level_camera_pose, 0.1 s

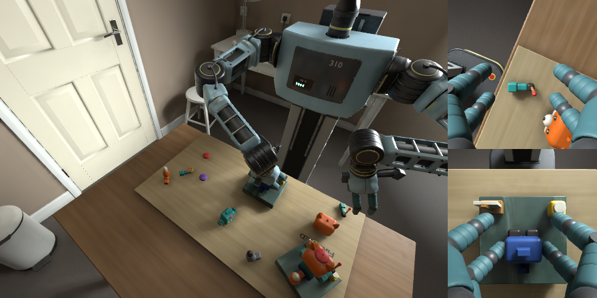R 158 578 433, 28 88 38, 81 -1 -59, 59, tips 19 -38 131, 19 38 131, -19 27 130, -19 -26 130. L 418 548 332, 35 93 -8, -23 0 -97, 64, tips 19 40 131, 19 -40 131, -19 -40 131, -19 40 131. Base. Camera 650, 1 71 70, 100 -1 0
R539645358528588538581499441059t500500500i500500500m500500500r500500500 L605637333535593492477500403064t500500500i500500500m500500500r500500500 B500500500

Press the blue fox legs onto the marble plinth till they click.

R539643358528588538581499441060m500483495r500516495 Li500499500
